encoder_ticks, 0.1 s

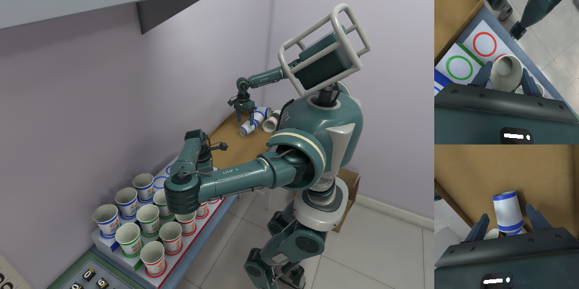R joints 95 60 -110 96 -81 80 -42, 436 -325 932, -16 5 -99, 96 -24 -17, 79. L joints 96 57 -104 122 -77 78 -85, 335 188 971, -22 -15 -97, -55 83 0, 60. Torso joints 435. Base. Camera -64 815 1703, 41 -69 -60, -86 -51 -1
3129,2726,799,3136,1127,2961,1570,79,3137,2693,861,3433,1171,2937,1087,60,435,0,0,2048

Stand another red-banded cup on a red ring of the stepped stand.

3104,2720,760,3140,1108,2899,1573,79,3116,2686,851,3422,1156,2924,1066,58,434,0,0,2048
